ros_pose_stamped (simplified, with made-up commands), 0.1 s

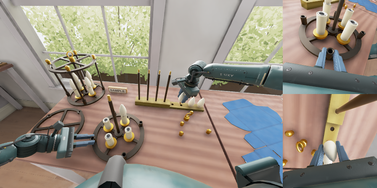R 504 -346 85, 15 2 -99, 99 9 15, 34. L 383 163 33, 16 -85 -50, -98 -18 0, 20. Base. Camera 112 -18 512, 74 -16 -66, -21 -98 0
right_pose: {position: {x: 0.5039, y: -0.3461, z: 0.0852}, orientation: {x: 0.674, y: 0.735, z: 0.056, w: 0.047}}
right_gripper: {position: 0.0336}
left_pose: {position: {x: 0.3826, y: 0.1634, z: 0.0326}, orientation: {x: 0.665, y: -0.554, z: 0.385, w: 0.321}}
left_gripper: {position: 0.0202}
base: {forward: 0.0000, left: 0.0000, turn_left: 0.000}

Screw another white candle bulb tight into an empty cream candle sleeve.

right_pose: {position: {x: 0.4829, y: -0.3100, z: 0.1142}, orientation: {x: 0.673, y: 0.736, z: 0.055, w: 0.046}}
right_gripper: {position: 0.0275}
left_pose: {position: {x: 0.3827, y: 0.1632, z: 0.0326}, orientation: {x: 0.665, y: -0.553, z: 0.386, w: 0.320}}
left_gripper: {position: 0.0156}
base: {forward: 0.0001, left: 0.0000, turn_left: 0.000}
